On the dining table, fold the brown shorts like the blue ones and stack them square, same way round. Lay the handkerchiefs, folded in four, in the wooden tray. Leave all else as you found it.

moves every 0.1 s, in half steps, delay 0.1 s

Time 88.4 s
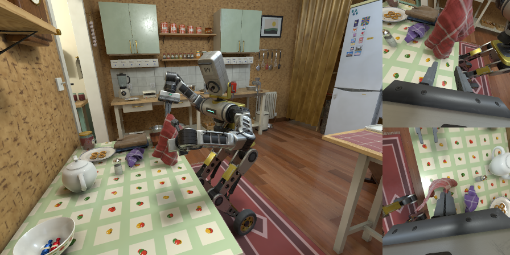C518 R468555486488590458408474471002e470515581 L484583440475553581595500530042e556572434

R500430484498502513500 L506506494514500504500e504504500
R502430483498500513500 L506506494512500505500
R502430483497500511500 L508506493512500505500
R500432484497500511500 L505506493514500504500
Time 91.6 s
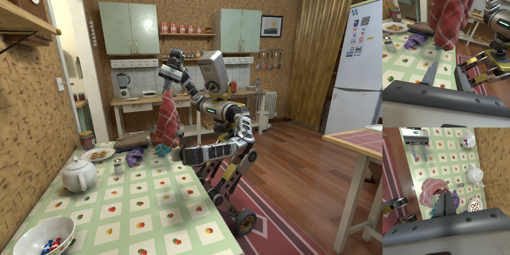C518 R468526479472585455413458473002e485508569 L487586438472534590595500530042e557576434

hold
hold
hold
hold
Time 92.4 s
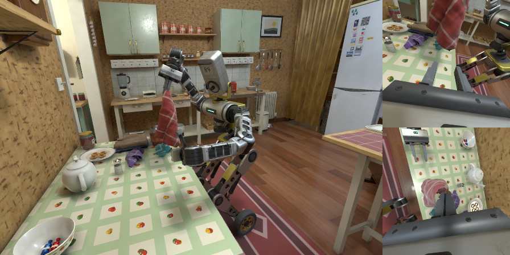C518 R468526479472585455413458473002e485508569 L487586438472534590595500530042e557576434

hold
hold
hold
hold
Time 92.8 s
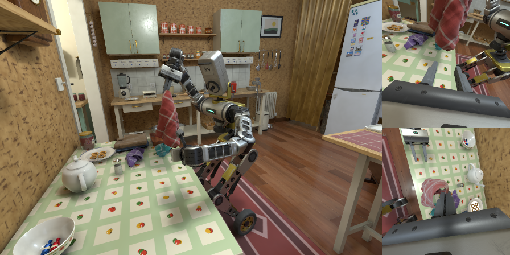C518 R468526479472585455413458473002e485508569 L487586438472534590595500530042e557576434

hold
hold
hold
hold
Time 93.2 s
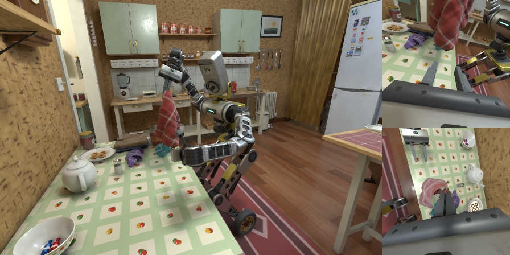C518 R468526479472585455413458473002e485508569 L487586438472534590595500530042e557576434

hold
hold
hold
hold
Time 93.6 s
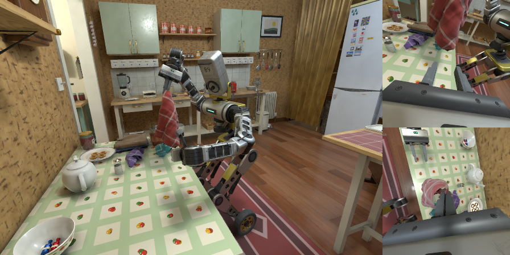C518 R468526479472585455413458473002e485508569 L487586438472534590595500530042e557576434

hold
hold
hold
hold
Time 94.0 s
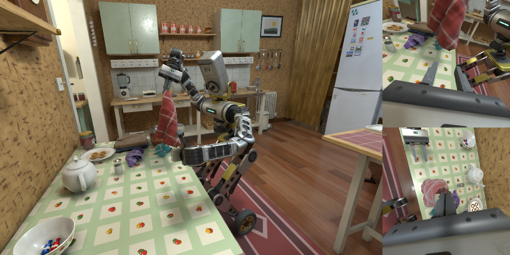C518 R468526479472585455413458473002e485508569 L487586438472534590595500530042e557576434

hold
R498500501497514495500 L501498502500498500500
R497500504493528488500 L504496503500494500500
R497500504491534484500 L505494502500492500500
R497500504490532485500 L504496503500492500500
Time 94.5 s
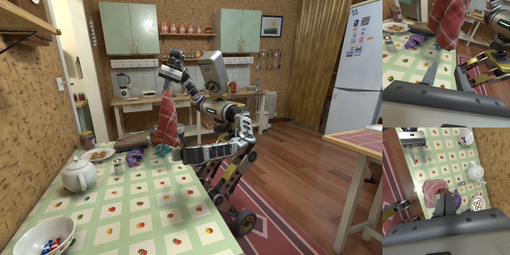C518 R468526479472585456410461483002e486508569 L487585438471534589595500531042e559576434

R497500504490532485500 L502496504500494500500
R498500505491532484500 L504496503499494498500
R497500504491532484500 L505496502497492499500
R497500504491534484500e512494501 L505496502498492501500
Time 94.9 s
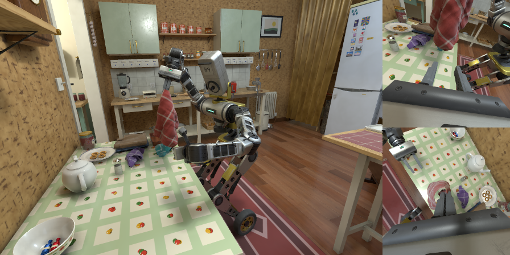C518 R468526480471585457404471507002e486508570 L488584438466535587593500536042e563576433

R497500504491534484500 L504494503500494500500
R497498504491532484500 L504494503500494500500
R496500505491532484500 L504494503500492500500
R497500504491532484500 L505496502500492500500
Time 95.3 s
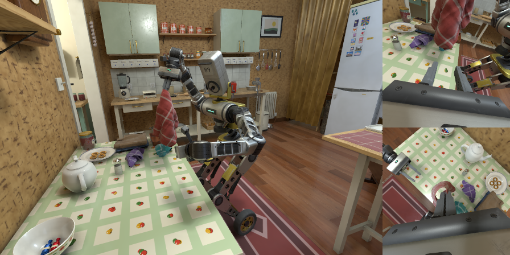C518 R467526481471586458407484532002e488507570 L489583439462536585591500541042e568577433

R498500505492532486500 L504496503499494498500
R497500504492532486500 L504496503499494498500
R497500504490532485500 L504494503498492501500
R497500504490534485500 L505496502498492501500
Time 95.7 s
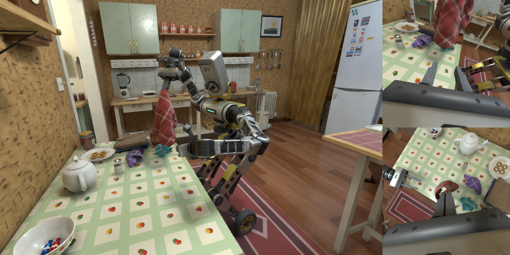C518 R467526482470587460416496554002e489506570 L489582439457536583589500546042e572576432

R498500505491534484500 L504496503500492500500
R498500505491532484500 L504496503500494500500
R497500504491532484500 L505494502499494498500
R497500504491532484500 L504494503499492498500
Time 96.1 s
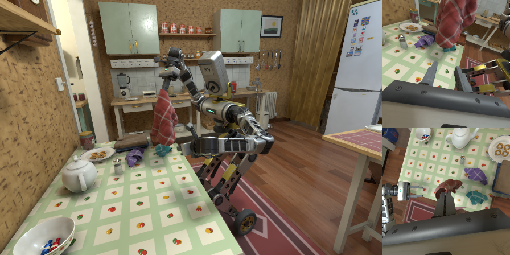C518 R466526483471587461432510573002e489506571 L490581440453537580586500551042e577576432

R497500504491534484500 L505496504500492500500
R497500504491534487500 L506496506500494500500
R497500504491534487500 L507494505500492500500
R496500505490534485500 L506494506500492500500
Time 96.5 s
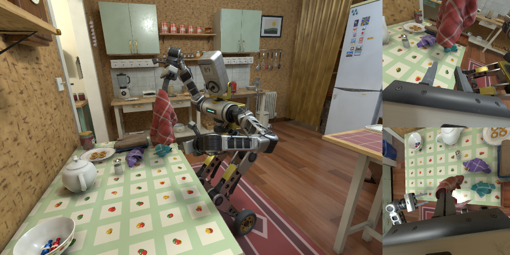C518 R466526484471588462454522586002e490505571 L491580441449537577583500555042e581575433

R497500506490536485500 L506496506500492500500
R498500505491536487500 L506496506500492500500
R498500505492534486500 L507494505500492500500
R497500504491534484500 L507494505500492500500
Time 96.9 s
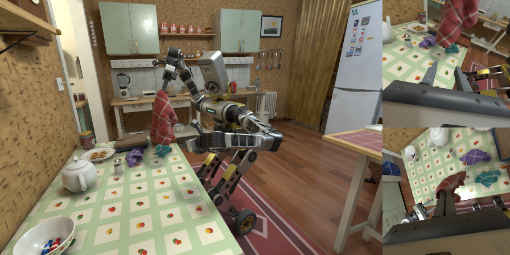C518 R465526485470588463480532593002e491505571 L493579442444538574580500560042e586574433

R496500505490536485500 L506494506500492500500
R497500504491536487500e512496501 L507494508500494500500
R497500504491534487500 L507496508500494500500
R497500504490534485500 L507496505500492500500
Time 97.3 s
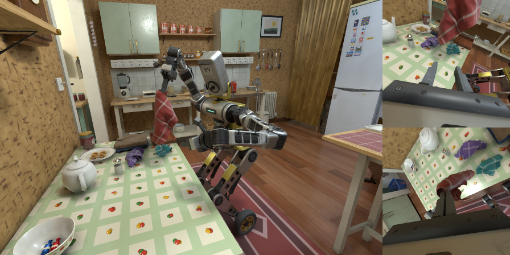C518 R464526486470589465508539592002e492504571 L494578444440538571576500565042e591572434

R497498506490534485500 L506494506500492500500
R497498506490534485500 L506494506500492500500
R496500505491536484500 L506494506500492500500
R497502504491536484500 L507494505500492500500
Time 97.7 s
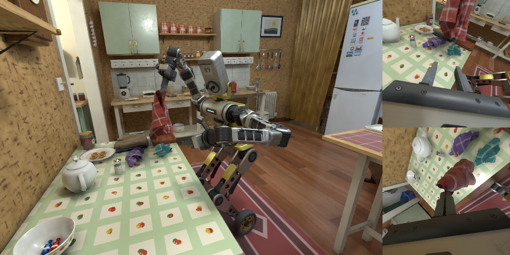C518 R464526487471589465534544583002e493504572 L495577445436538567572500569042e596570435

R499502503491534487500 L507496505500492500500
R498500505492532489500 L507496505500494500500
R497498504495520491500 L504496503500496500500
R500500500498508496500 L501498502
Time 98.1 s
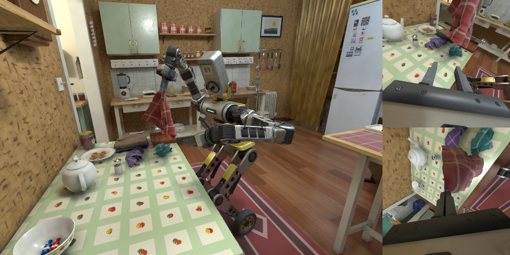C518 R463526488471590467558544568002e493504571 L497576446432538563568500573042e600568437

hold
R500500500
hold
hold
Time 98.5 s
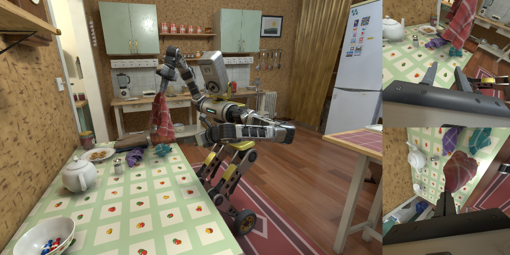C518 R463526488471590467561544566002e493504571 L497576446432538563568500573042e601568437

hold
hold
hold
hold
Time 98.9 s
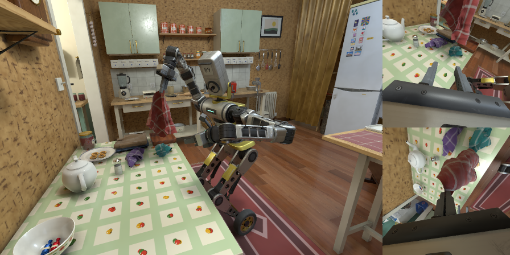C518 R463526488471590467561544566002e493504571 L497576446432538563568500573042e601568437

hold
hold
hold
hold
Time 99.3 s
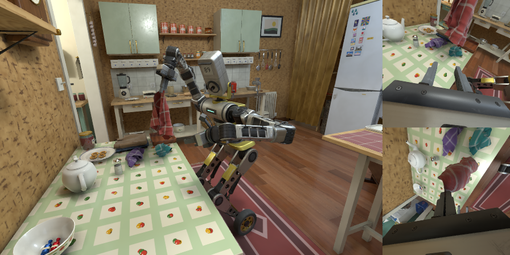C518 R463526488471590467561544566002e493504571 L497576446432538563568500573042e601568437

hold
hold
hold
hold
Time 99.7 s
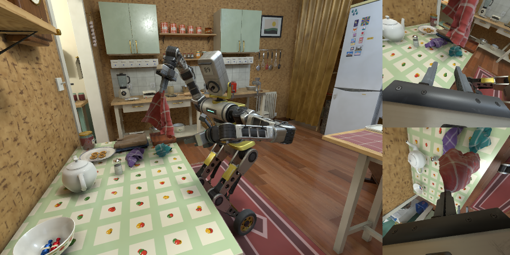C518 R463526488471590467561544566002e493504571 L497576446432538563568500573042e601568437

hold
hold
hold
hold
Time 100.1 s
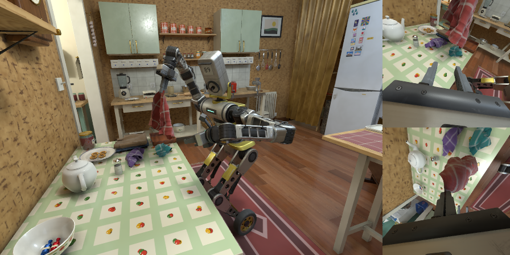C518 R463526488471590467561544566002e493504571 L497576446432538563568500573042e601568437

hold
hold
hold
hold
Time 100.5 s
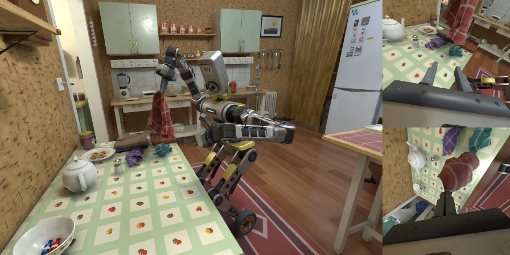C518 R463526488471590467561544566002e493504571 L497576446432538563568500573042e601568437

hold
hold
hold
hold
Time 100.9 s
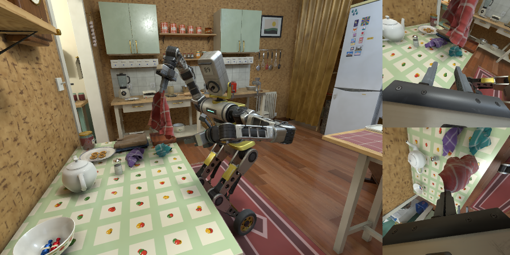C518 R463526488471590467561544566002e493504571 L497576446432538563568500573042e601568437

hold
hold
hold
hold
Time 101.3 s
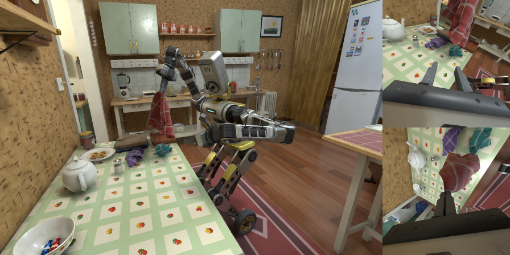C518 R463526488471590467561544566002e493504571 L497576446432538563568500573042e601568437

hold
hold
hold
hold
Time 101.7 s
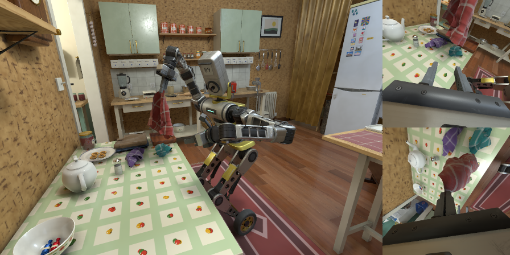C518 R463526488471590467561544566002e493504571 L497576446432538563568500573042e601568437

hold
hold
hold
hold
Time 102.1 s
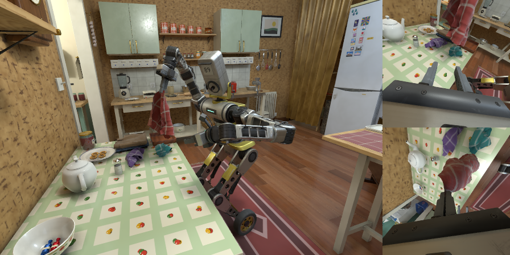C518 R463526488471590467561544566002e493504571 L497576446432538563568500573042e601568437

hold
hold
hold
hold
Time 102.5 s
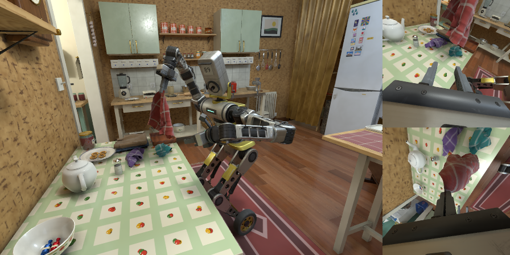C518 R463526488471590467561544566002e493504571 L497576446432538563568500573042e601568437

hold
hold
hold
hold
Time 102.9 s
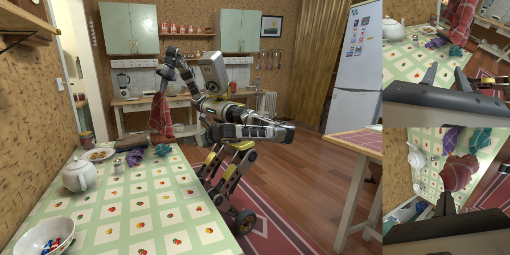C518 R463526488471590467561544566002e493504571 L497576446432538563568500573042e601568437

hold
hold
hold
hold
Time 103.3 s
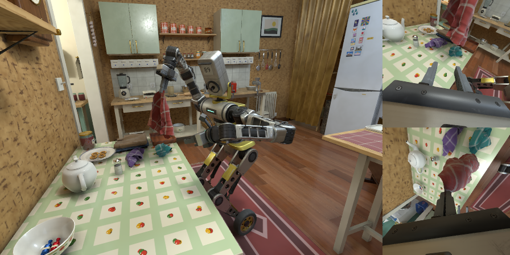C518 R463526488471590467561544566002e493504571 L497576446432538563568500573042e601568437

hold
hold
hold
hold
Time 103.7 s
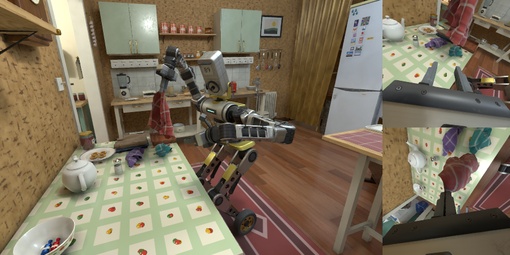C518 R463526488471590467561544566002e493504571 L497576446432538563568500573042e601568437

hold
hold
hold
hold
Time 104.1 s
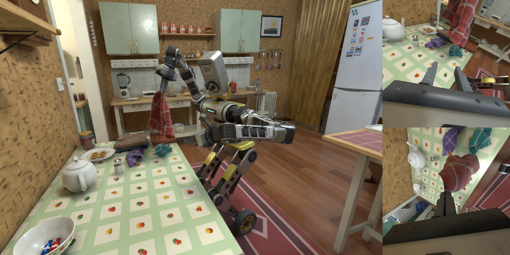C518 R463526488471590467561544566002e493504571 L497576446432538563568500573042e601568437

hold
L464490513504508507500
L429478525506518515500
L412474531508522519500e398538475
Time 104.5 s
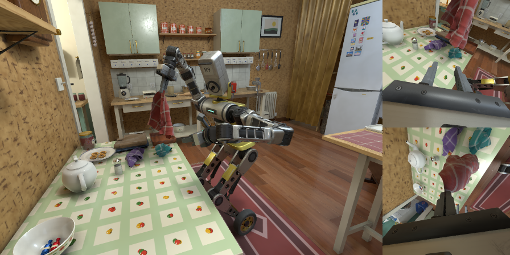C518 R463526488471590467561544566002e493504571 L492574448433534566571501571042e598569436

L416474529508522519500e396528484
L416474529507522517500e393522492
L416474529507520517500e388520499
L416474529507520517500e383526511
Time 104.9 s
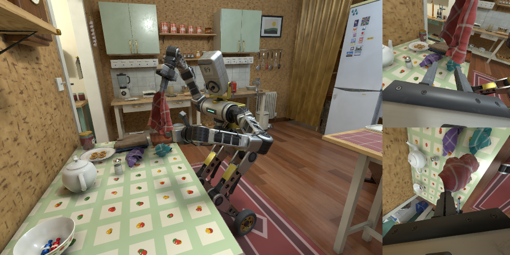C518 R463526488471590467561544566002e493504571 L474569454442522578581507558042e575576432

L418474528508522519500
L416474529508522519500
L420476532507518517500e383500540
L440488541505510509500
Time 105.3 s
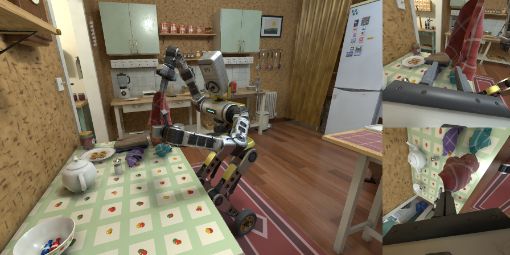C518 R463526488471590467561544566002e493504571 L457563461454511588588515545042e549579437

L460500551502504504500
L470504555
L473506551
L483504532
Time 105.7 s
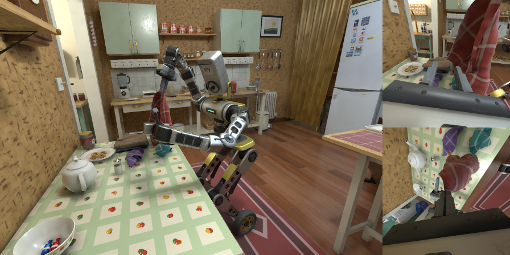C518 R463526488471590467561544566002e493503571 L448562472456508590589517542042e538581443

hold
L500500500
L500500500
hold
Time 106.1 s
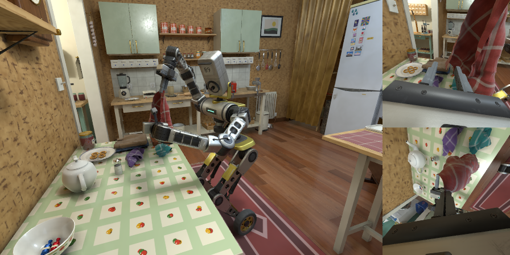C518 R463526488471590467561544566002e493504571 L447563475456508589589517542042e537582444

hold
hold
hold
L495500512
L489500526
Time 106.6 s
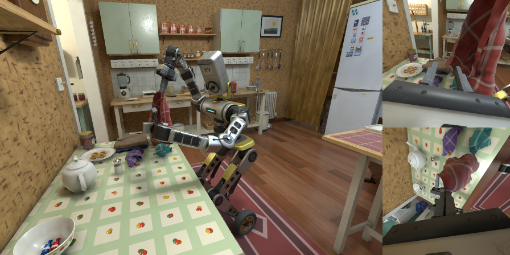C518 R463526488471590467561544566002e493504571 L447563475456508589589517542042e537582444

L487500534
L488498529
L492498518
L497500506
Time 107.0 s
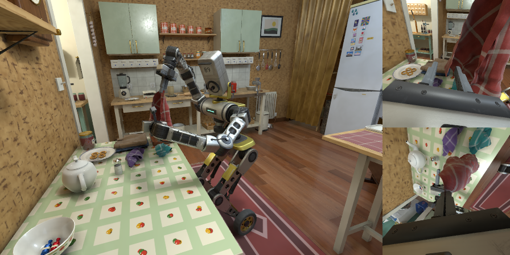C518 R463526488471590467561544566002e493504571 L444563481456508590589517542042e535583445

hold
L500500500500500500478
L500500500
hold
